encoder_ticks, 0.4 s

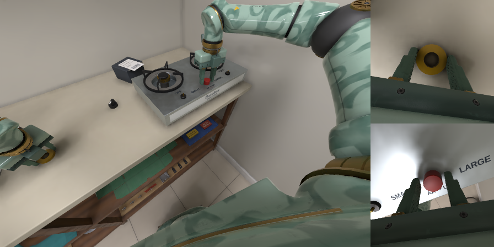R joints 118 44 -108 82 -110 104 0, 577 -295 95, -1 0 -100, 6 -100 0, 40. L joints 124 58 -129 117 -138 87 83, 509 353 16, 28 29 -92, 72 -70 0, 49. Torso joints 246. Base. Camera 175 -28 411, 55 -23 -80, -38 -93 0
3386,2553,825,2986,796,3226,2048,40,3460,2703,583,3376,481,3041,2996,49,246,0,0,2048

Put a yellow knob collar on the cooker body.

3407,2551,789,2986,830,3198,1490,40,3459,2703,583,3375,481,3041,2996,36,246,0,0,2048
